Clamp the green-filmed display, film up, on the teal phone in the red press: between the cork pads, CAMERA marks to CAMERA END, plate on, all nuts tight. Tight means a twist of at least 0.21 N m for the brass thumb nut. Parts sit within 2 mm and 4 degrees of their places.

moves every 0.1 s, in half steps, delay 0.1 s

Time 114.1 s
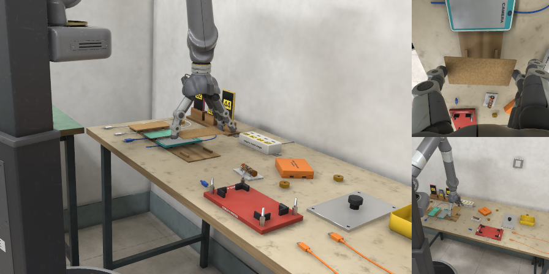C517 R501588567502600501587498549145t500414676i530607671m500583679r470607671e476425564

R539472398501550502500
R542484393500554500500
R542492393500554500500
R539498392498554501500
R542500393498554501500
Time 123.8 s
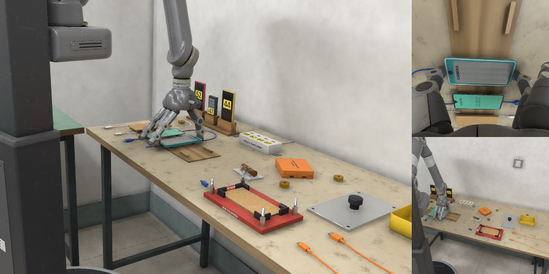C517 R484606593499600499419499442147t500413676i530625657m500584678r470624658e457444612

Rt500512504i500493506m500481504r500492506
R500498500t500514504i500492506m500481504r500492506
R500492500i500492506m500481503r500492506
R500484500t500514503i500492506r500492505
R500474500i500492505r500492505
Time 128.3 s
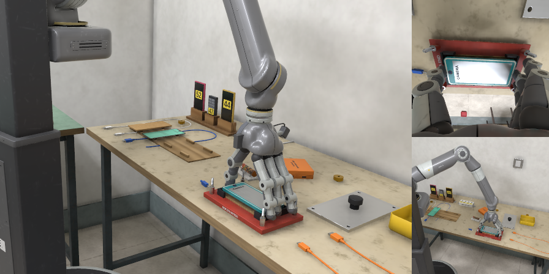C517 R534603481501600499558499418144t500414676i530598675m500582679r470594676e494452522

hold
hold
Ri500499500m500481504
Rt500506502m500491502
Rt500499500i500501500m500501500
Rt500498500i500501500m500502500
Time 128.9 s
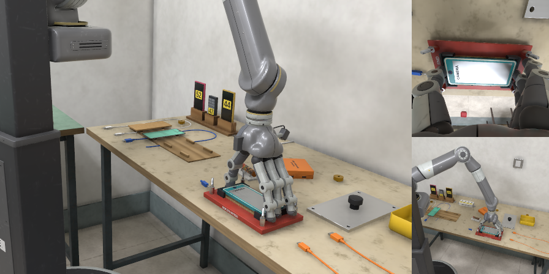C517 R534604482501600499558499418145t500414676i530597675m500583678r470594676e494453522

Rt500497500m500503500
Rt500496500m500503500
Rt500496500i500508495m500505500r500510495
Rt500497500i500514491r500517491
Ri500515490r500517491
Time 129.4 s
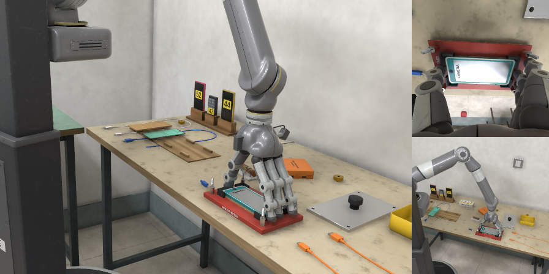C517 R534603482501600499558499418152t500408676i530602673m500589678r470599674e494453522

Ri500516489m500501500r500516489
Ri500514490r500515489
Ri500510492
Rr500507494
R498486501i500503497r500503498
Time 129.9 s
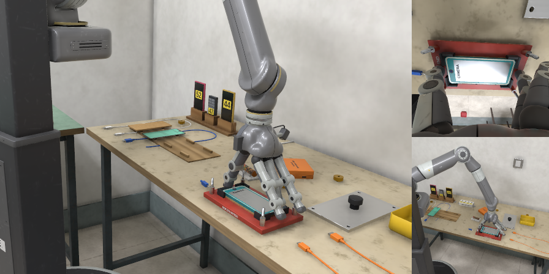C517 R534603482501600499558499418152t500407676i530622659m500591678r470623659e494453522

R498464501
R499442502500498500500
R496428507i500504496
R485432529501490502500
R471446560501480502500i500504496
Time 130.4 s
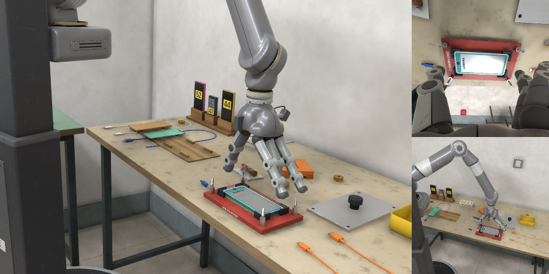C517 R533590483501600499559498419152t500408676i530622660m500591678r470624657e490444525

R460464583500472500500
R456478591500470500500i500505496
R454488591501470502500
R452494592501468502500i500503497
R453498594501468502500
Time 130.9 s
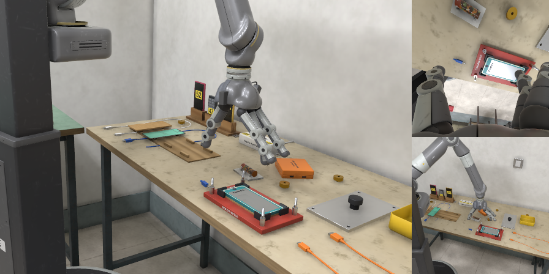C517 R521582506502600499579498438152t500408676i530625657m500591678r470624657e482428535

R455500593501470502500
R455500593501470502500
R453500594501468502500
R454500591500468500500
R455500593502470499500
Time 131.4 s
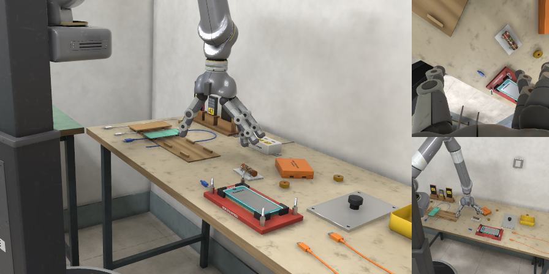C517 R509582532501600499594498465152t500408676i530625656m500591678r470624657e476421545

R453500594502470501500
R454500591501470502500
R455500593501468502500
R455500593500468500500
R453500594500468500500
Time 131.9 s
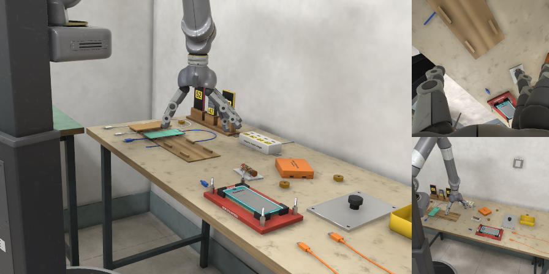C517 R496582558501600500600499495152t500408676i530625656m500591678r470624657e470418558

R453500594500468500500
R455498593501470502500
R454500591502470501500
R454502591502468499500
R454504591500468500500
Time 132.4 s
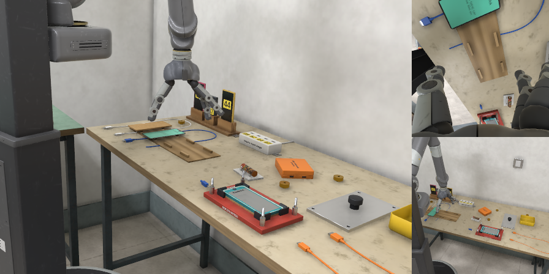C517 R483582584501600500597499525152t500408676i530625656m500591678r470624657e462417576

R455508593500470500500
R455516593500470500500
R458526584501472502500
R462536574502474501500
R473542555502482499500
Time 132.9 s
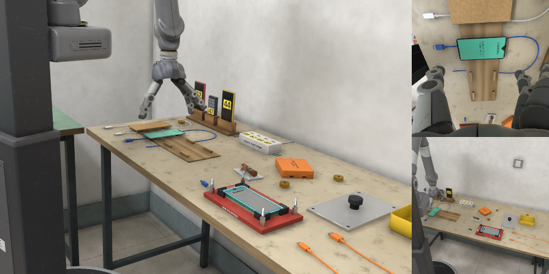C517 R471587609501600500586499552152t500408676i530625656m500591678r470624657e452421595

R487542528502490499500
R494530510
hold
R500500500
R498498501500500500500
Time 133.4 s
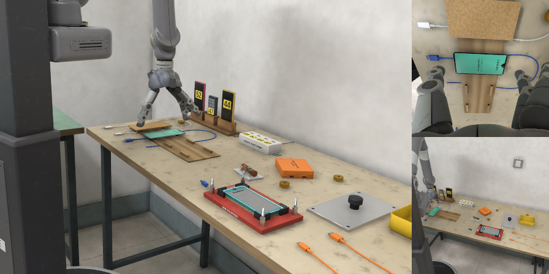C517 R469595615501600501582498558152t500408676i530625656m500591678r470624657e454428602

hold
hold
R501510498
R504526499
R504538499
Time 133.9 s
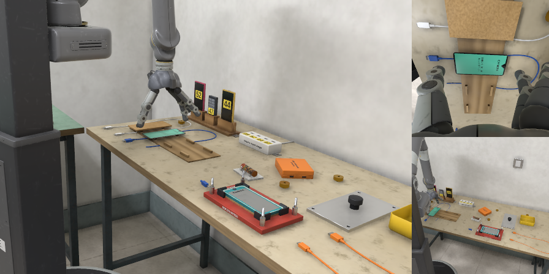C517 R468596615501600501582499558152t500408676i530625656m500591678r470624657e454429602

R504540501
R502534499
R500524500
R500516500
R500512500
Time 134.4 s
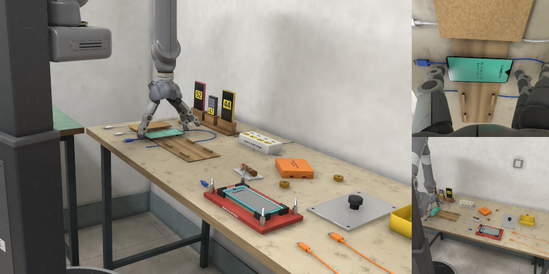C517 R469605615501600501582499558152t500408676i530625656m500591678r470624657e460438606

R500508500
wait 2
Rt500501500m500499500
Rt500509500m500490500
Rt500503501i500499501m500496501
Rt500505502i500495504m500492503r500496504
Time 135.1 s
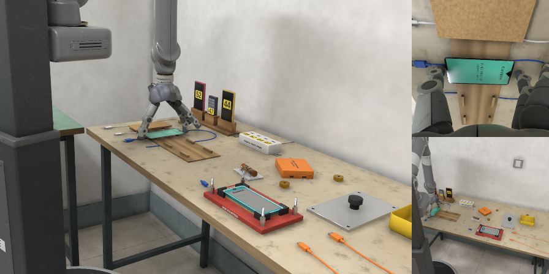C517 R469607615501600501582499558152t500410676i530625656m500588678r470624657e461439606

Rt500503499i500500501m500496499r500501500
Rt500503499m500497499
Rt500498499m500503499
Rt500500501i500499501m500498502r500499500
Rt500504503i500494505m500492504r500496504
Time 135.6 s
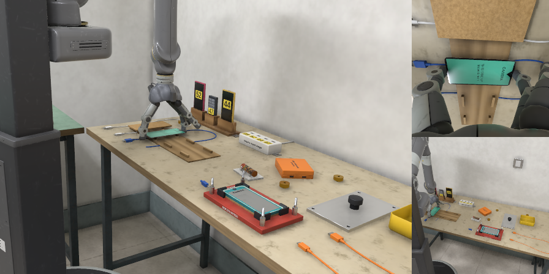C517 R469607615501600501582499558146t500414676i530624657m500584678r470624658e461439606

Rt500510502i500493506m500485503r500492507
Ri500492506r500492506
R500496500t500509501i500492506r500491506
R500488500i500492506r500493505
R500478500i500492505r500492505
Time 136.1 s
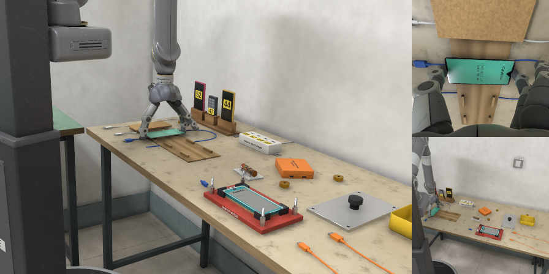C517 R469606615501600501582499558143t500415676i530615664m500581679r470613667e461439606

R500472500i500492505m500487503r500492505
R502460499i500492505
R501442498500498500500i500492505r500494503
R509432479500492500500i500492505r500495502
R522432453500484500500
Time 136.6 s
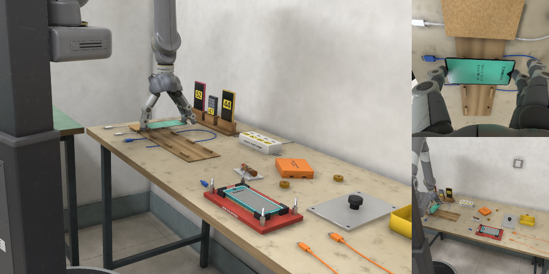C517 R469596615501600501581498558143t500416676i530603672m500582679r470603673e456430602

R536446428498476501500i500496502r500495502
R543464414498472501500r500495502
R544478409501470502500
R547486406500470500500
R547494405498470501500i500499500
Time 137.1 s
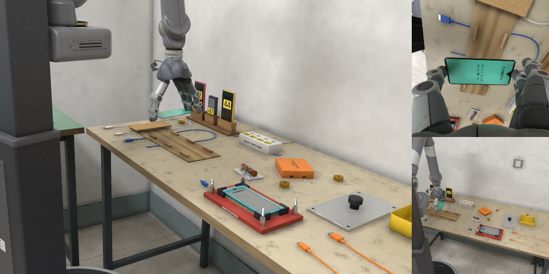C517 R478583595501600502566498575143t500415676i530597676m500581679r470595676e460418582

R545498407498468501500
R546500409500468500500
R547500406500470500500i500499500
R547500406498470501500
R547500406498470499500
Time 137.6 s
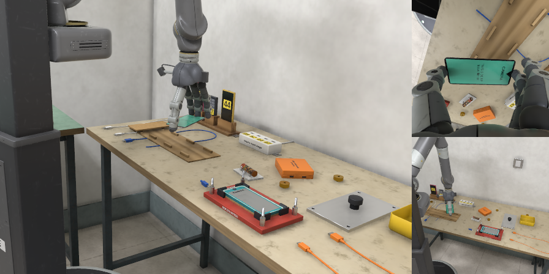C517 R491582569500600502540498592143t500415676i530596676m500581679r470595676e470417558

R545500407499470498500
R545500407500470500500
R547500406500470500500
R547498406500470500500
R545498407500470500500
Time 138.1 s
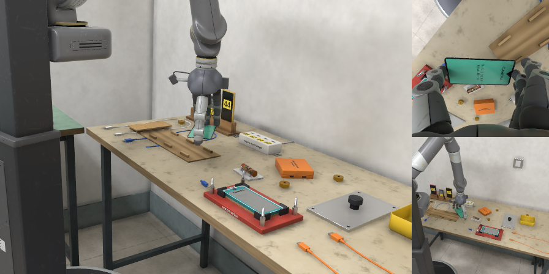C517 R504583543500600502510498599143t500415676i530595676m500581679r470595676e474420533

R545500405499470498500
R547500406499468498500
R547500406500468500500
R547502406498470501500
R545504407499470498500
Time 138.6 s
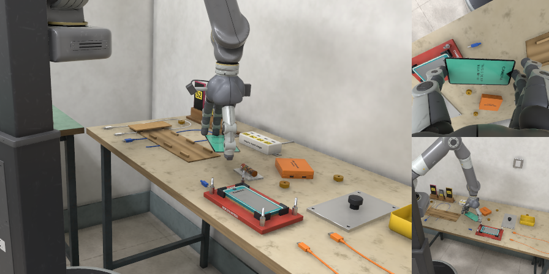C517 R517582516499600502480498598143t500415676i530595676m500581679r470595676e472426509

R546506409499468498500
R545510407499468498500
R543518414499472498500
R539528421498474499500
R529534440498480501500
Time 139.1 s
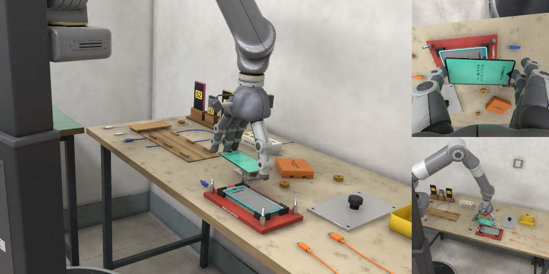C517 R529585491499600502452498588143t500415676i530595676m500581679r470595676e470437492

R518538466500488500500
R508528485
R501512498
R501500502498500499500
hold
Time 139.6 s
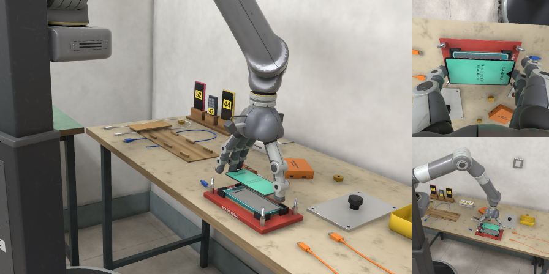C517 R534593481499600502443498582143t500415676i530595676m500581679r470595676e472447486

R500500500
R498512501
R496530501500498500500
R498536501
R500530500
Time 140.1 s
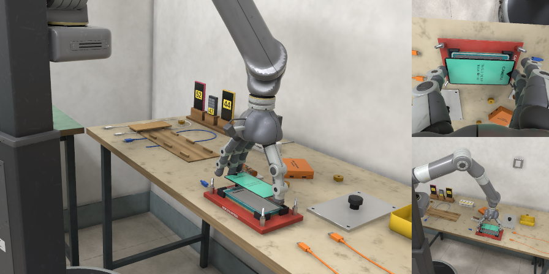C517 R533596482499600501442499582143t500415676i530595676m500581679r470595676e474449486

R500522500500500500500
R498516501
R498512501
R500512500
R501508502
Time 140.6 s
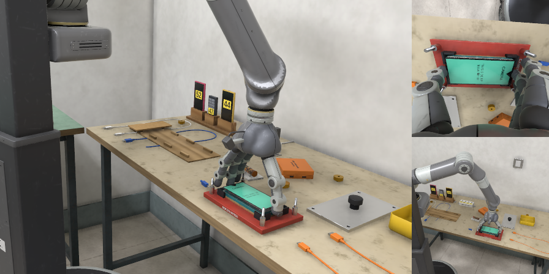C517 R533602482499600501442499582143t500415676i530595676m500581679r470595676e476453485

hold
hold
R500500500m500488503
hold
hold
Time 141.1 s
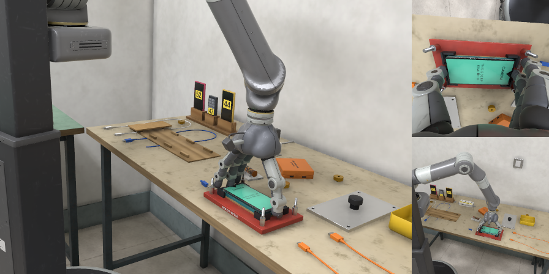C517 R533603482499600501442499582143t500415676i530595676m500582679r470595676e476453486

hold
hold
R500500500
hold
hold
hold
R500500500
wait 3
Rt500506502m500491502
R500502500t500502501m500497501
R500504500t500499500m500501500
Rt500498500m500502500
Rt500497500m500503500
Rt500496501m500504501
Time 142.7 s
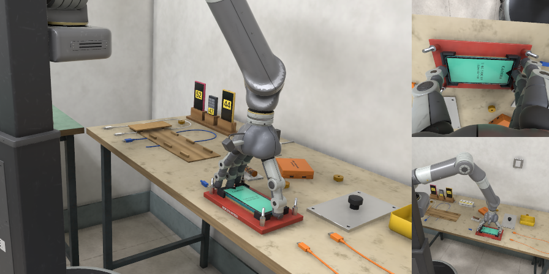C517 R533603482499600501442499582148t500413676i530595676m500584679r470595676e476454485

Rt500495500i500514493m500505500r500514493
Ri500517491r500517491
Ri500517490m500502499r500521488
Ri500516489r500516489
R501496502i500514490r500513490
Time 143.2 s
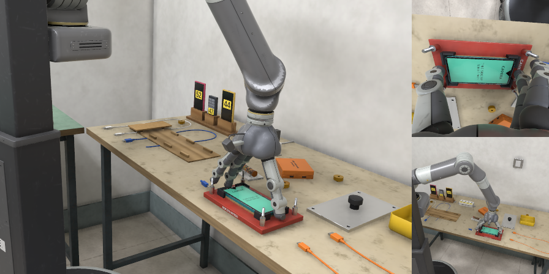C517 R533603482499600501442499582152t500407676i530611667m500589679r470614666e476454485

R501476502i500510492m500501500
R499454502i500505495
R492436508501502502500i500502498r500505496
R487428522501506502500i500503497
R471438555500516500500i500503497r500502498
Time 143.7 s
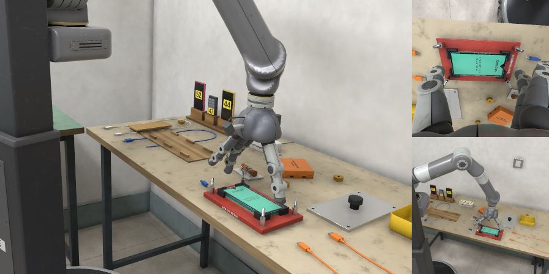C517 R533592483499600501443499582152t500408676i530620661m500591678r470623658e473447487

R455458587500526500500i500505496
R447474603500530500500i500503497
R444486606502532501500
R443494604502532501500i500505496
R444498606501530502500i500505496
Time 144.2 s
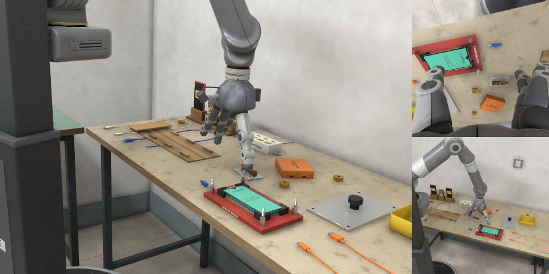C517 R520583508500600502467498594152t500408676i530619662m500591678r470624657e471429501

R444500608501530502500
R442500609500532500500
R442500607500532500500
R444500606501530502500
R444500606501530502500
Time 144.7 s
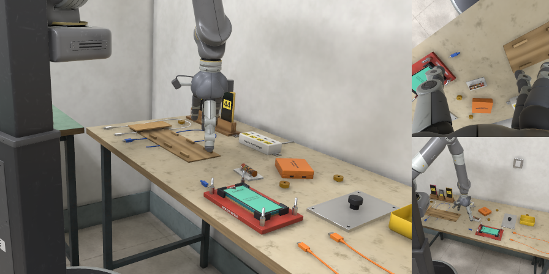C517 R504583538500600501496499600152t500408676i530624657m500591678r470624657e473421527

R444500606500530500500
R444498608500530500500
R442500609501532502500
R444500606501532502500
R444500606502530499500
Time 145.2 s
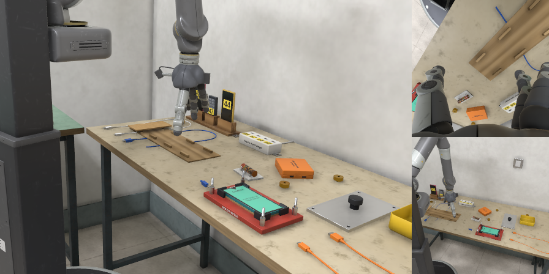C517 R489583568500600501527499596152t500408676i530625657m500591678r470624657e470417556

R444500606502530499500
R444500606500530500500
R444500608500530500500
R442500609501530502500
R442500607502530501500
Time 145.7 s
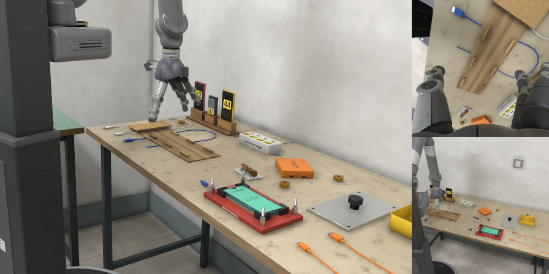C517 R474583598501600501555499584152t500408676i530625657m500591678r470624657e458417582

R444504606502530499500
R446510606500530500500
R445518604500528500500
R450530592502526499500
R460540575502522499500
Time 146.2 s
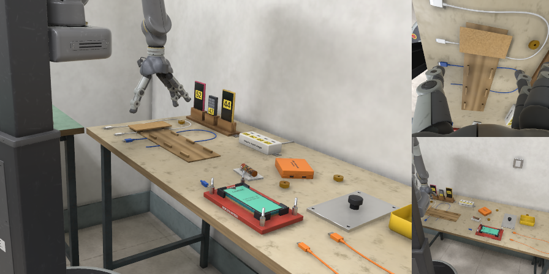C517 R458586628501600500576499564152t500408676i530625657m500591678r470624657e440421604

R476544548500512500500
R489540522502506499500
R497524505502502501500
hold
hold
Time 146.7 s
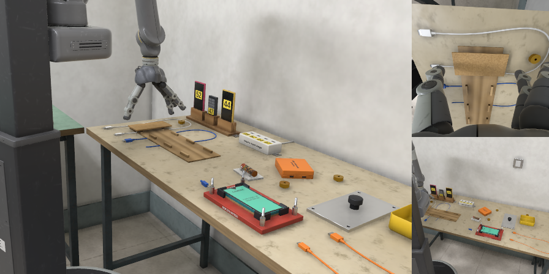C517 R454595636501600500582499557152t500408676i530625657m500591678r470624657e436431615

R500500500
R500504500
R500520500
R502538499500498500500
R502542499
